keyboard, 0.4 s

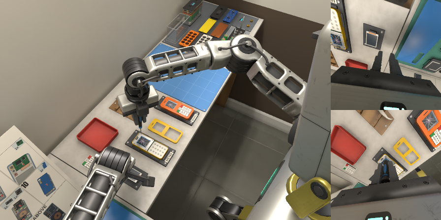R -63 652 462, 0 100 0, 91 0 42, 16. L -117 698 272, -11 98 18, -47 11 -88, 20. Base. Camera 759, 2 79 61, 100 -3 0

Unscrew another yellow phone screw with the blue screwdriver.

R> q50 x16
